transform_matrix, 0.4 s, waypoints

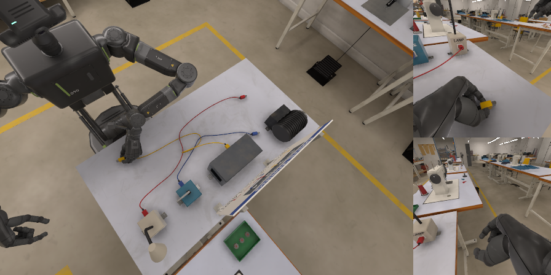R 538 -364 192, 33 52 -79, 85 -53 1, 12, tips 15 28 125, 15 66 126, 7 44 74, -10 40 66, -22 39 60. L 418 -59 17, -19 -59 -79, -96 27 3, 2, tips 15 -34 124, 16 -59 125, 6 -44 72, -10 -41 64, -21 -39 57. Base. Camera 806 38 928, -23 30 -93, 64 76 9
right matrix: 0.418 0.846 0.332 0.538 0.668 -0.533 0.518 -0.364 0.615 0.005 -0.788 0.192; gripper: 0.012; thumb: 0.015 0.028 0.125; index: 0.015 0.066 0.126; middle: 0.007 0.044 0.074; ring: -0.010 0.040 0.066; little: -0.022 0.039 0.060
left matrix: -0.194 -0.963 -0.187 0.418 -0.762 0.268 -0.589 -0.059 0.617 0.028 -0.786 0.017; gripper: 0.002; thumb: 0.015 -0.034 0.124; index: 0.016 -0.059 0.125; middle: 0.006 -0.044 0.072; ring: -0.010 -0.041 0.064; little: -0.021 -0.039 0.057
base: 0.000 0.000 0.000

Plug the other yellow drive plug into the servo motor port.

right matrix: 0.418 0.846 0.332 0.538 0.669 -0.533 0.517 -0.364 0.614 0.006 -0.789 0.192; little: -0.021 0.039 0.060
left matrix: -0.194 -0.963 -0.187 0.418 -0.762 0.268 -0.589 -0.059 0.618 0.028 -0.786 0.018; gripper: 0.000; thumb: 0.016 -0.049 0.120; index: 0.018 -0.046 0.120; middle: 0.006 -0.044 0.067; ring: -0.010 -0.041 0.059; little: -0.021 -0.040 0.054
